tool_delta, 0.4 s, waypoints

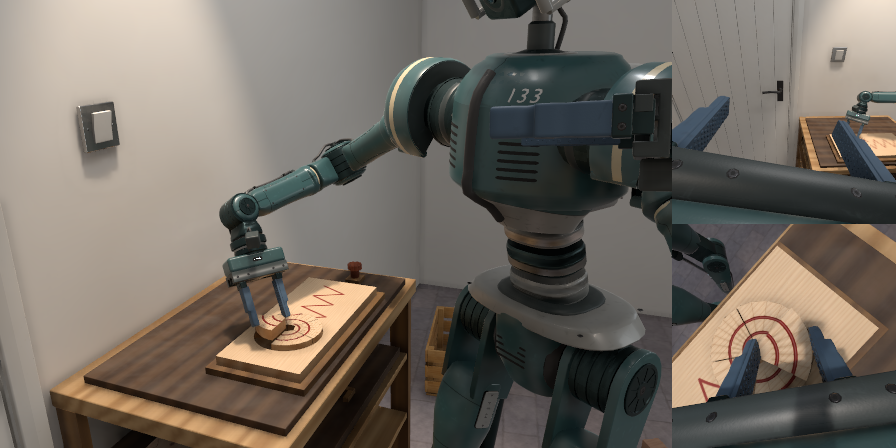R -141 495 989, 28 85 -46, -86 1 -51, 52. L 139 71 437, -89 7 45, 45 21 87, 110. Base. Camera 591, -1 31 95, 100 3 0

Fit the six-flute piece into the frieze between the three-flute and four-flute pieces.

R497503503500500500485 L500500500
